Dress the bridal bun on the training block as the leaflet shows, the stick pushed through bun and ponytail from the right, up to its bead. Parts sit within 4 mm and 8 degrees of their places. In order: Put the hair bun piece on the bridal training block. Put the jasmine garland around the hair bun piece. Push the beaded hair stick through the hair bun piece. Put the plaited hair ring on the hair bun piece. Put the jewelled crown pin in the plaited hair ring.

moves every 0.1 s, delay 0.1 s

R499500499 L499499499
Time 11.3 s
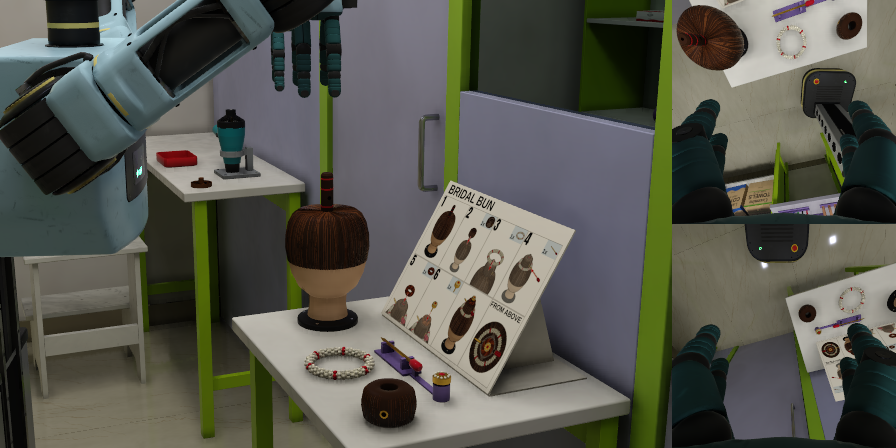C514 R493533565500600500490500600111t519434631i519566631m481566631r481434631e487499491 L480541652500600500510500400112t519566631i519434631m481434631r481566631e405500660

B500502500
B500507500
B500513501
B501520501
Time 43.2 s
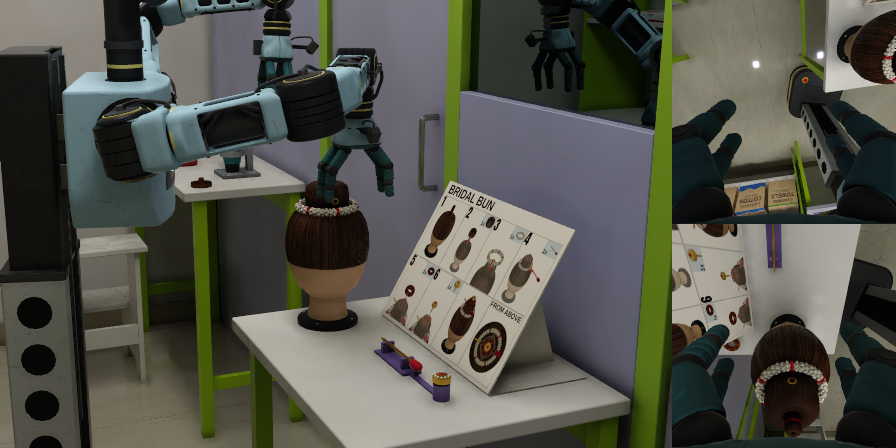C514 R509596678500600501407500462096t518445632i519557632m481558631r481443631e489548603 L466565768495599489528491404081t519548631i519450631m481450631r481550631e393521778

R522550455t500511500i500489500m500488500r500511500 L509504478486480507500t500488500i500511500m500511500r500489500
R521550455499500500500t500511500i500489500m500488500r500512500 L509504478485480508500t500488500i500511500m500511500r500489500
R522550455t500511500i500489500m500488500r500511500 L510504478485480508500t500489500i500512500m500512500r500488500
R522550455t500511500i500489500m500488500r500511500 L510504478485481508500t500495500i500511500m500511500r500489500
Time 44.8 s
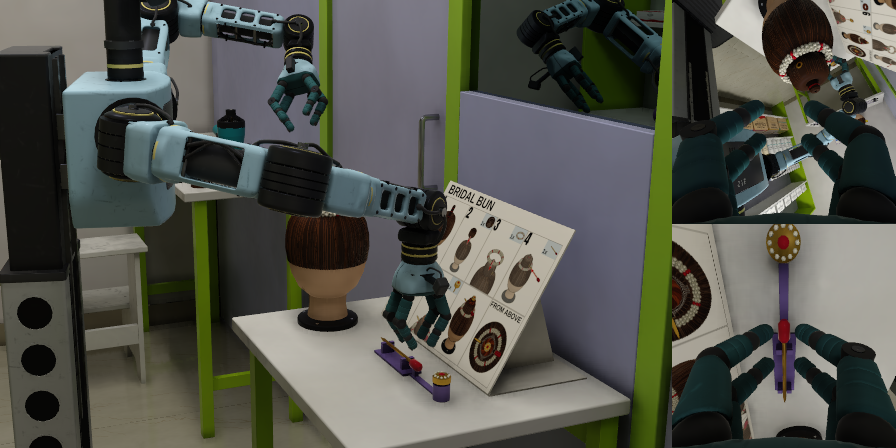C514 R533647634500600500407500462018t518483632i519518632m481518631r481483631e484569579 L480570739503569427594472478035t519526631i519475631m481474631r481526631e402523781

L504502488492490504500
hold
L500500496498497501500
hold
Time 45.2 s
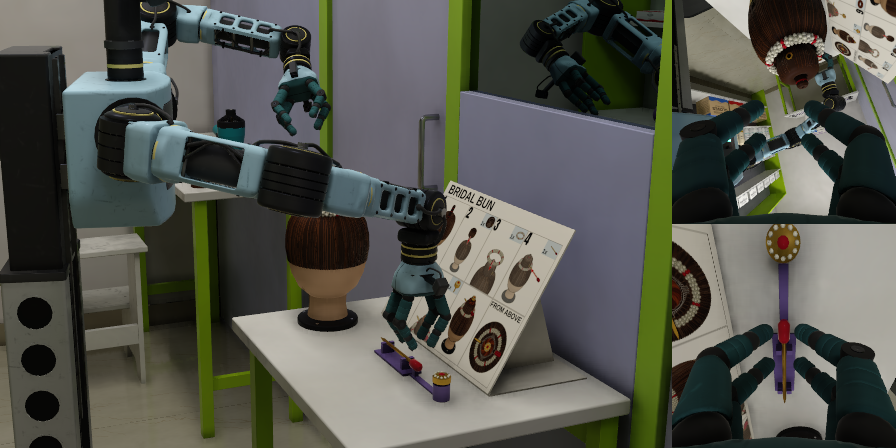C514 R533647634500600500407500462018t518483632i519517632m481517631r481483631e484569579 L482571735510561422597476493035t519526631i519474631m481474631r481526631e401525783

hold
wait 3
L498499499
L498499498
hold
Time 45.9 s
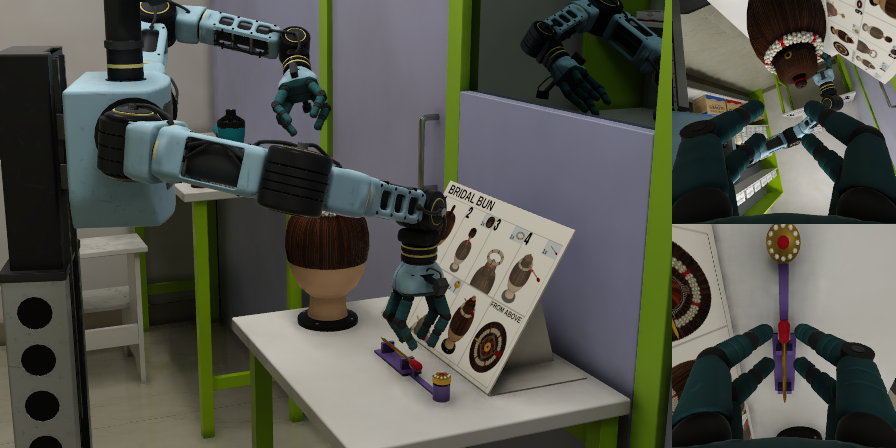C514 R533647634500600500407500462018t518483632i519517632m481517631r481483631e484569579 L482571735510561421597476495035t519526631i519474631m481474631r481526631e401525783

hold
hold
R499506500
R499514501
R499522501
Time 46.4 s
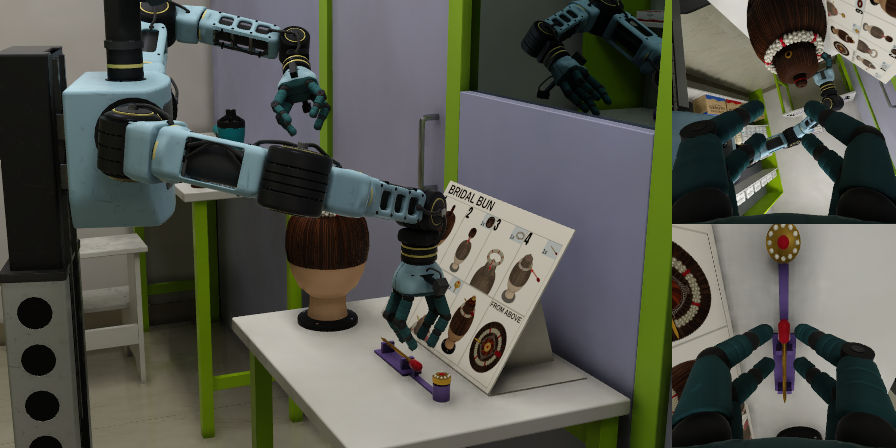C514 R533648634500600500407500462018t518483632i519517632m481517631r481483631e484569579 L482571734510561421597476495035t519526631i519474631m481474631r481526631e401525782

R499526501500500499500
R499524500
R499521499
R499513499
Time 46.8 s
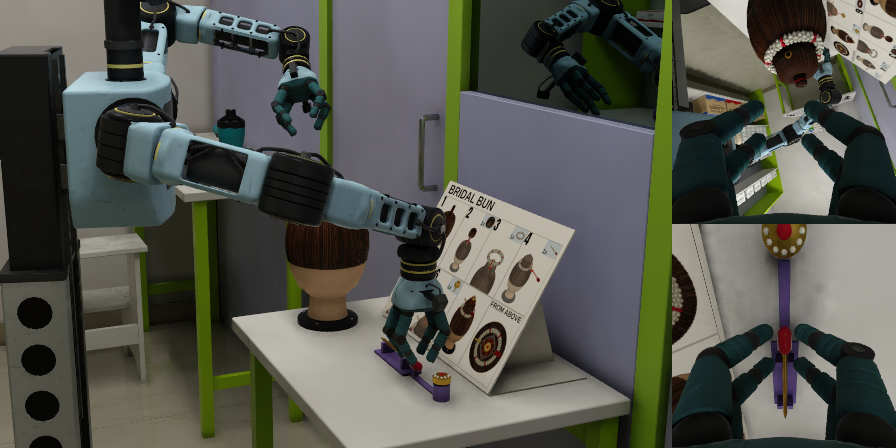C514 R533656634500600500407500462018t518483632i519517632m481517631r481483631e485574582 L482571735510561421597476495035t519526631i519474631m481474631r481526631e401525782

hold
hold
hold
hold
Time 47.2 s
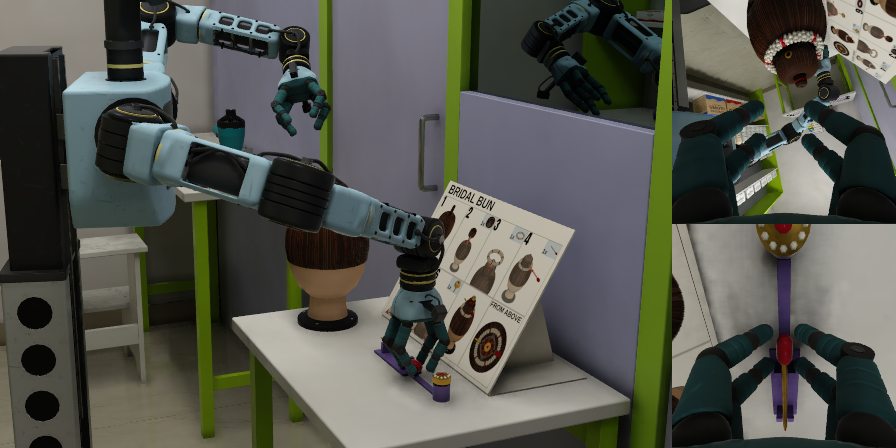C514 R533659634501600500407500462018t518483632i519517632m481517631r481483631e485575582 L482571734510561421597476494035t519526631i519474631m481474631r481526631e401525782

Rt500506500i500494500m500494500r500506500
hold
Rt500506500i500494500r500506500
Rt500506500i500494500m500494500r500506500
Rt500506500i500494500m500494500r500506500
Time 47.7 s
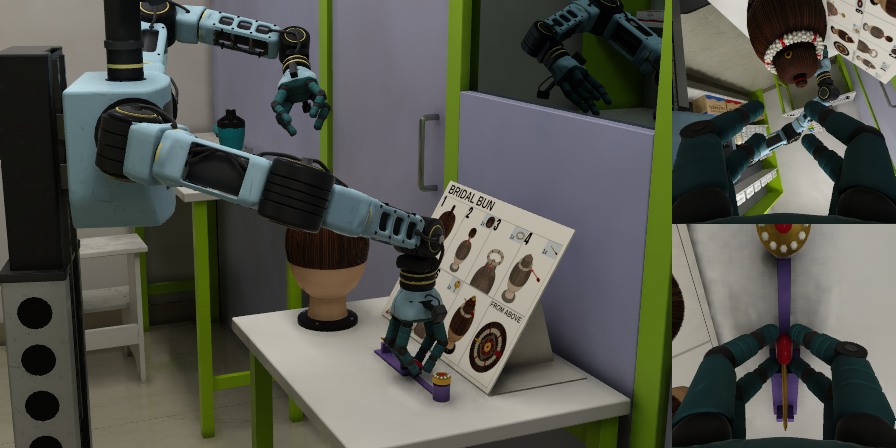C514 R533659634501600500407500462006t518489632i519512632m481512631r481488631e485575582 L482571734510561421597476494035t519526631i519474631m481474631r481526631e401525782

Rt500502499i500498499m500498499r500502499
Rt500504498i500493497m500494497r500506497
Rt500506496i500490495m500490495r500509495
Rt500506497 L500500497499499500500
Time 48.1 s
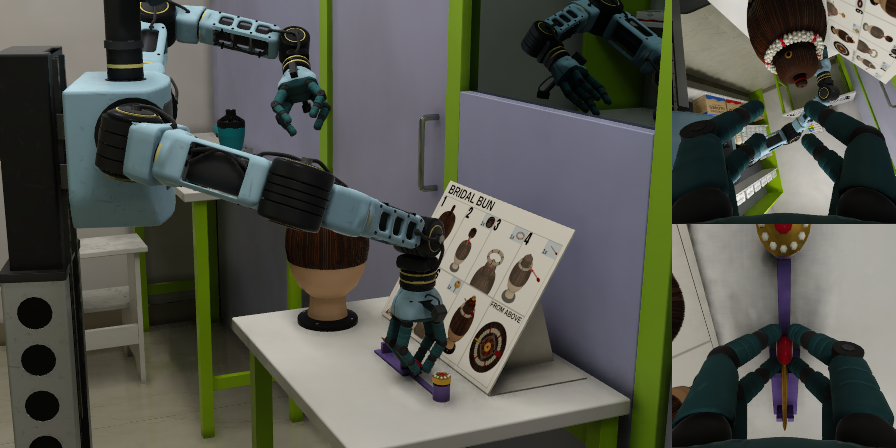C514 R533659634501600500407500462002t519491631i519510631m481511631r481490631e485575582 L482571734510561421597476494035t519526631i519474631m481474631r481526631e401525782

R499499500m500491496 L501501492498497501500
R499494500r500508497 L504503484496493502500e503498499
R499485500 L508505476493490504500e505499500
R499473499 L511507469490486505500e507501501
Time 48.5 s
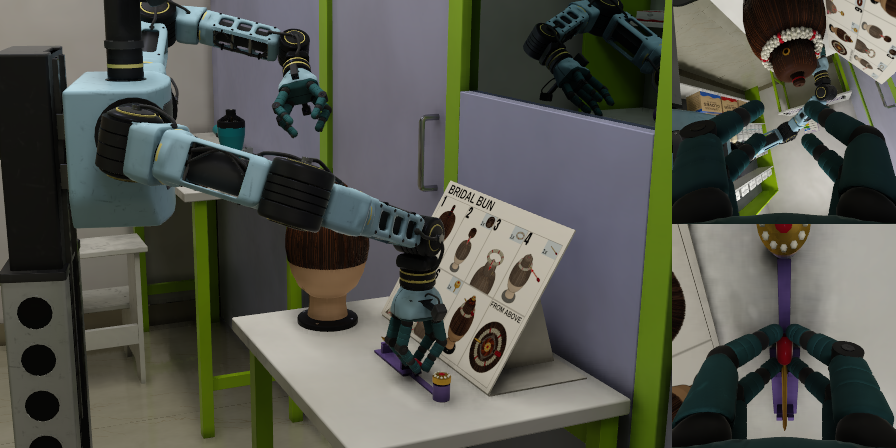C514 R533658634501600500407500462001t519492631i519509631m481510631r481490631e485575582 L483572732513559420597477499035t519526631i519474631m481474631r481526631e401525783

R499461500 L513509463488484506500
R497452501 L514509460487482507500
R492448504e500476493 L514509459487482507500
R486445509 L514509460487482507500
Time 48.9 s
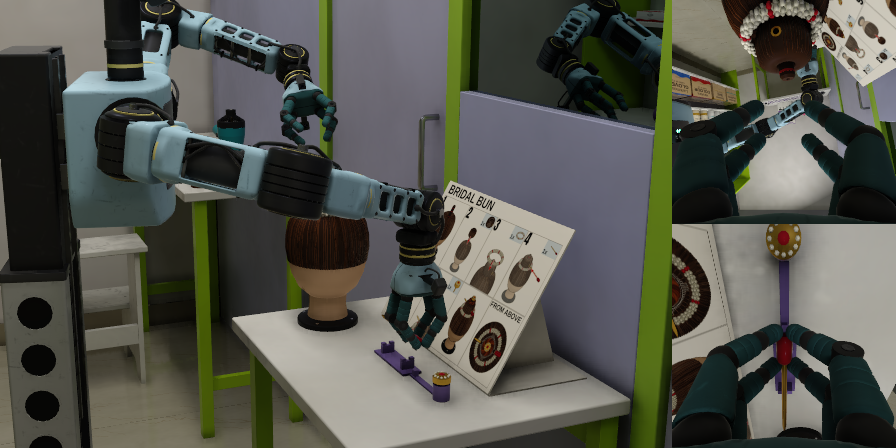C514 R533646635501600500407501462001t519492631i519509631m481510631r481490631e484570579 L488575720523549416597486518035t519526631i519474631m481474631r481526631e403525783

R478444515 L513509462487482507500
R472442520500500501500 L511509468489484506500
R468442523 L508509476491487504500
R467442524e501475504 L505512483494491503500
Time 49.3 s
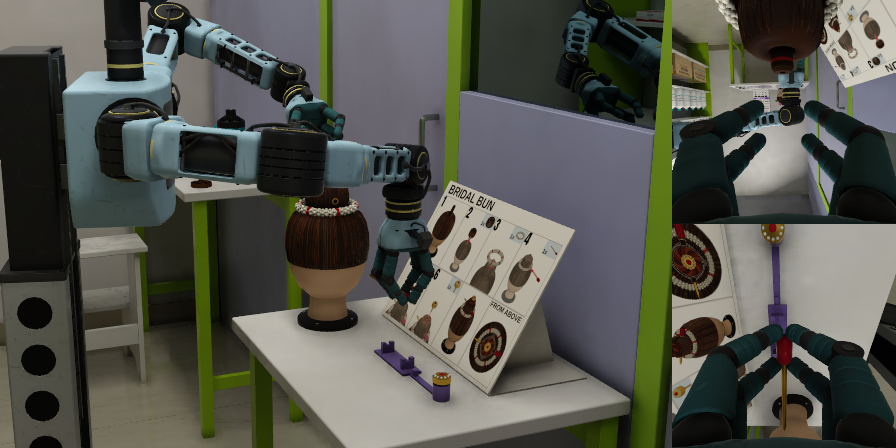C514 R526627640501600500407501462001t519492631i519509631m481510631r481490631e484562576 L493578708535540416593497537035t519526631i519474631m481474631r481526631e408529785

R468445525 L503516488
R471448526 L502520493
R474452527 L501522496
R479459526 L500521498
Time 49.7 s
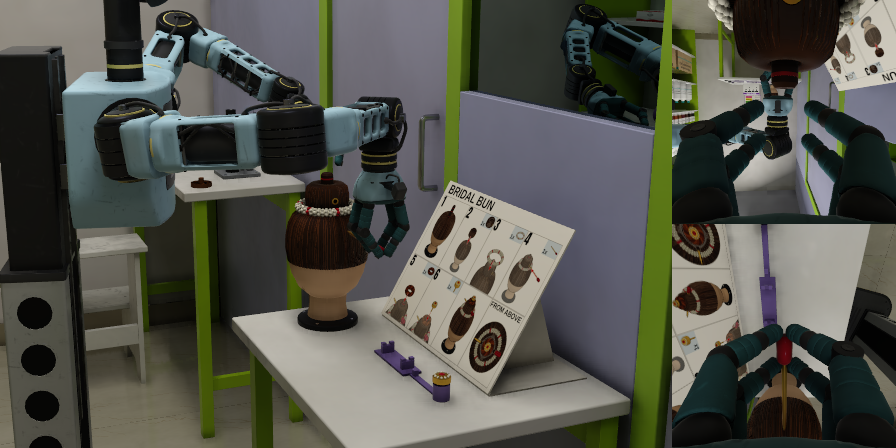C514 R516610648501600500407501462001t519492631i519509631m481510631r481490631e484554577 L495583704539538416591500543035t519526631i519474631m481474631r481526631e412533787

R484469522 L499518499
R490479515 L498514500
R494489508 L498511500
L499508499
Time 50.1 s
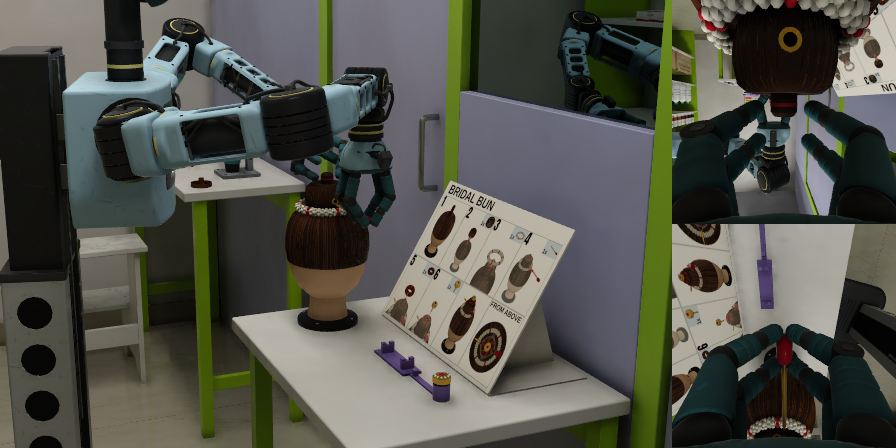C514 R511600655501600500407500462001t519492631i519509631m481510631r481490631e485550582 L495589704540537416590500543035t519526631i519474631m481474631r481526631e414537788

hold
hold
Li500499501
hold
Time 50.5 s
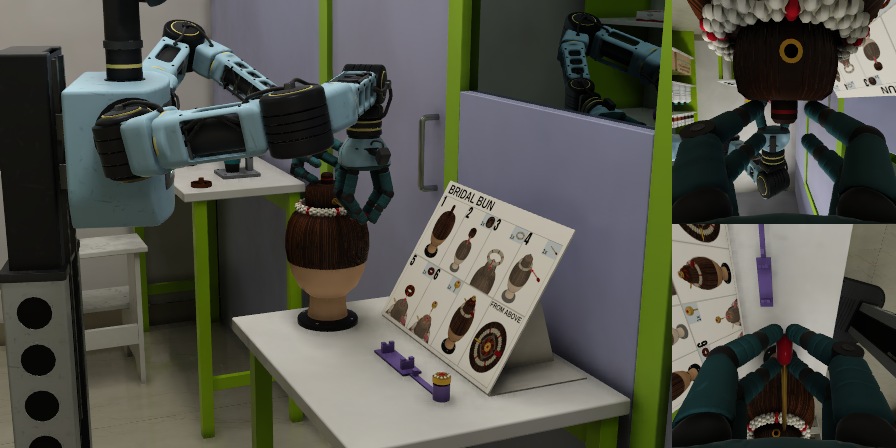C514 R511599655500600500407500462001t519492631i519509631m481510631r481490631e485549583 L495590704540537416590500543035t518526631i519474631m481474631r481526631e414538788

hold
R503503505500499500500 Lt501501501
R506505510
R506506515
R504506516500499500500t500504498
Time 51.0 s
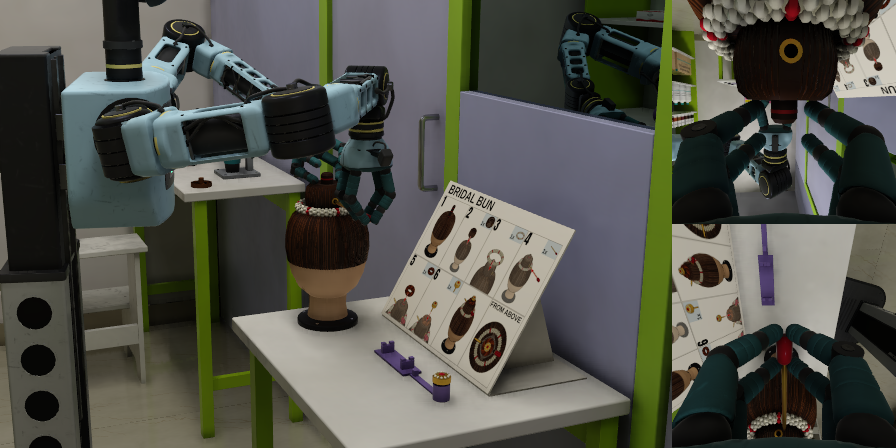C514 R512600657500600500408500461001t519492631i519509631m481510631r481490631e486550585 L495590704540537416590500543035t518526631i519475631m481474631r481526631e414538788

R500504516e504498514
R497502515
R494500516
R493500517
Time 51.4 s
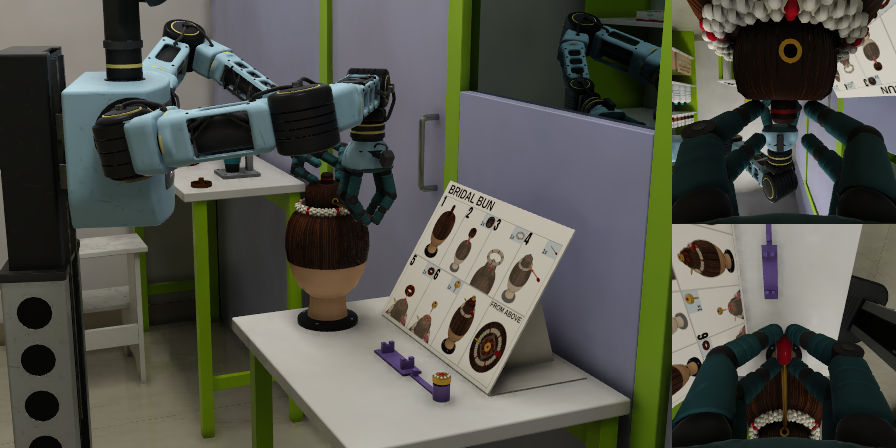C514 R512602663500600499408500461001t519491631i519509631m481510631r481490631e488550590 L495590704540537416590500543035t518526631i519474631m481474631r481526631e414538788

R492499519 Li500498501
R491499520
R491499520
R491500520
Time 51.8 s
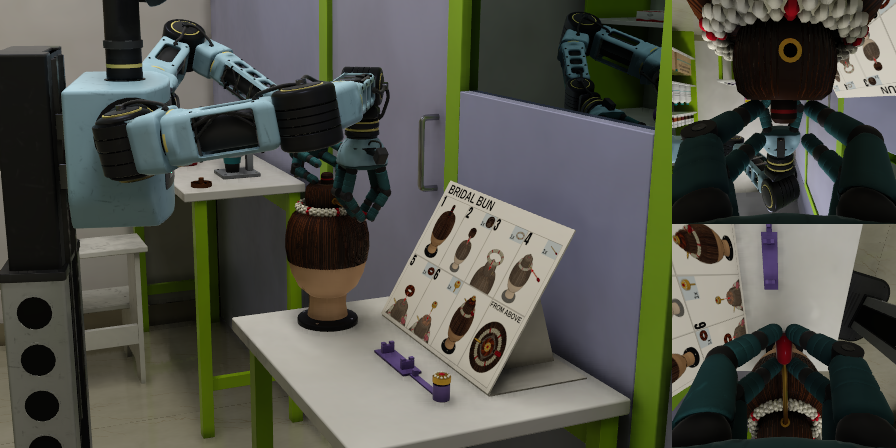C514 R510602668500600499408500461002t519491631i519509631m481510631r481491631e489549595 L495590704540538416590500543036t518526631i519474631m481474631r481526631e414538788

R491500519 Lt501501500
R491500518 L498501500
R492500517 L498496500
R492499517 L498488501
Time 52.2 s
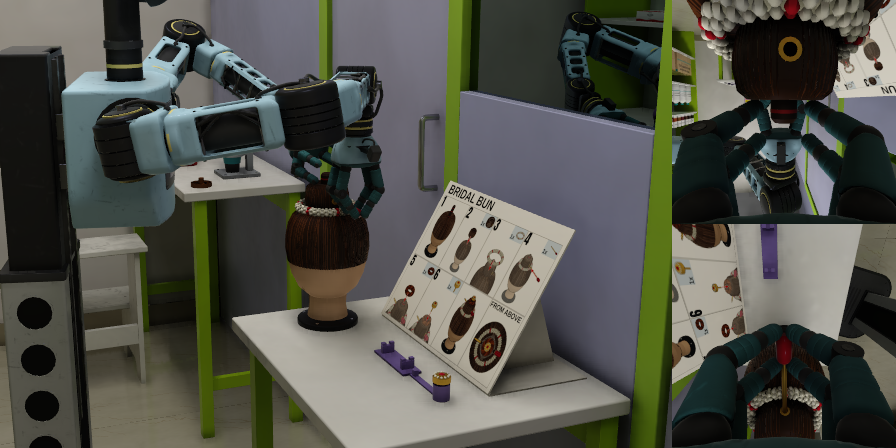C514 R508602674500600499408500461002t519491631i519509631m481510631r481491631e489549600 L495590704540538416590500543036t519526631i519474631m481474631r481526631e415538788

R492499517 L496481506
R491499516 L492477515i500501500
R491499516e500497514 L485480528t499500500i500501499
R492499515 L480485540e461490496
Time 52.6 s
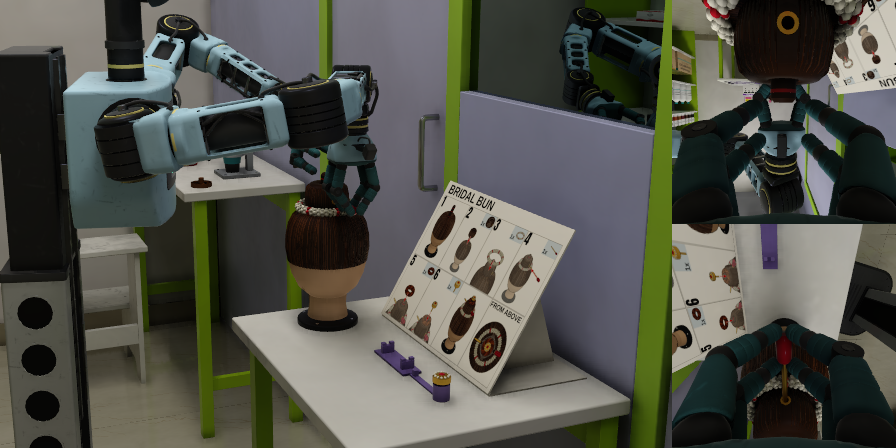C514 R506602679500600499408500461002t519491631i519509631m481510631r481491631e490549604 L494584707540538416590500543037t519527631i519473632m481474631r481526631e411535788

R494499511 L476490549e458488493
Rt499504499i501492496m501493497r501508496 L475492553e460486490
L476492551t500499500e466486488
L478493546e473488488
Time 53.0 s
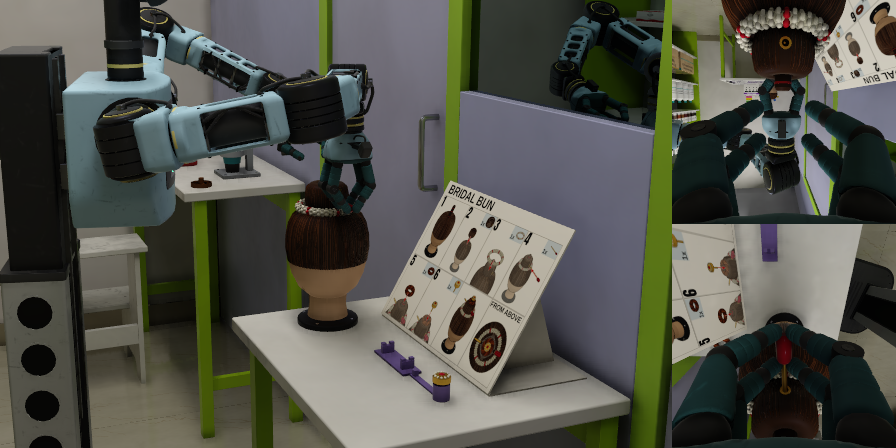C514 R504602682500600499408500461002t519491631i519509631m481510631r481491631e490548607 L487581722540538416590500543037t518527631i519474631m481474631r481526631e397531786

L482495536e481491491
L487496526e488494494
L492497515e494496497
Le498498499
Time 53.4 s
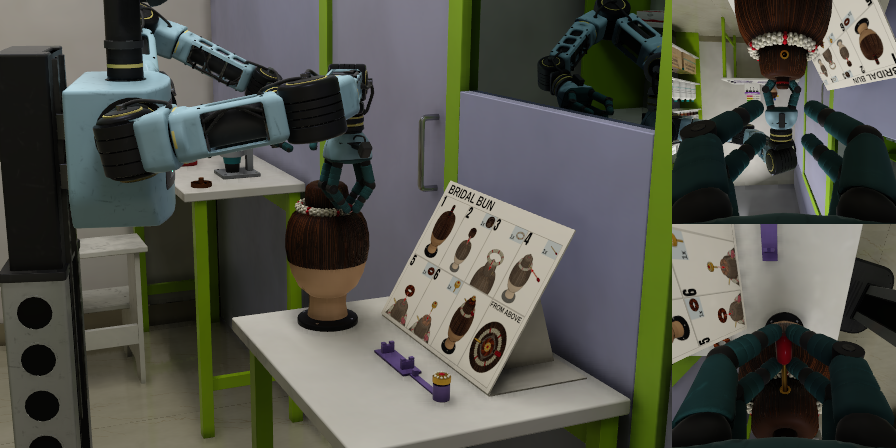C514 R504602682500600499408500461002t519491631i519509631m481510631r481490631e490548608 L481579734540537416590500543036t518526631i519474631m481474631r481526631e390528782

Rt499505498i501492497m501493497r501508497
Ri501492497m501493497r501508497
Ri501492497m501493497r501508497
Ri501492496m501493497r501509496
Rt500503499m500502500r500498500
hold
Ri500492497m500504501r500496501
